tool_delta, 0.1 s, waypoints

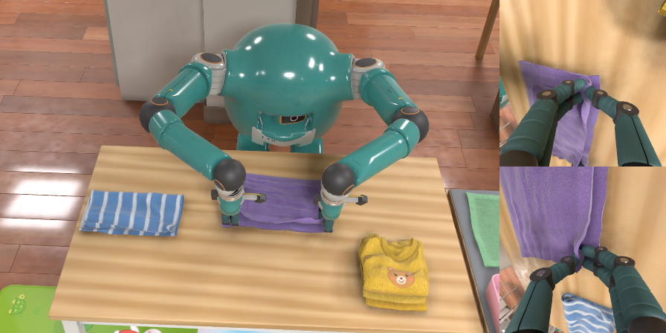R -24 1181 1095, 1 93 37, -3 37 -93, 0, tips 0 -8 146, 12 6 145, -12 6 147. L 216 1179 1081, 1 93 37, -4 37 -93, 0, tips 0 11 145, 12 -3 147, -12 -5 147. Base. Camera 1993, 1 68 73, 100 -2 0

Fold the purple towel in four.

R499501500499499500500t500507496i500497499m500493497 L499501500499500500500t500492497i500508496m500505497 B500500500
